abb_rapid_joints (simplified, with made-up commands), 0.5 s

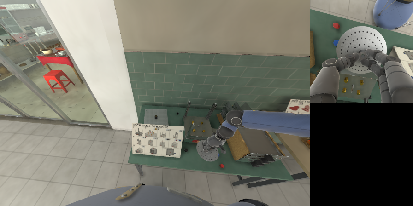R joints 83 66 -118 127 -63 -22 47, 477 -377 174, 1 1 -100, -17 99 1, 9, tips 0 -16 175, 15 20 178, -15 9 176. Torso joints 902. Base. Camera 135 -1 980, 70 7 -71, 10 -100 -1
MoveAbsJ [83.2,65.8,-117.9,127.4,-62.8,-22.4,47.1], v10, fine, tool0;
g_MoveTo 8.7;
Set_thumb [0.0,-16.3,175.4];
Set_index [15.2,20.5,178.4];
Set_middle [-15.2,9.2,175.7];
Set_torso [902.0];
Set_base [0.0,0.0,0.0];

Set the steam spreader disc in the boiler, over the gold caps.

MoveAbsJ [86.7,59.1,-115.2,115.8,-65.2,-13.5,44.3], v300, fine, tool0;
g_MoveTo 0.0;
Set_thumb [0.0,10.1,161.7];
Set_index [15.2,-8.6,165.4];
Set_middle [-15.2,-4.2,169.9];
Set_base [-0.1,0.0,0.0];
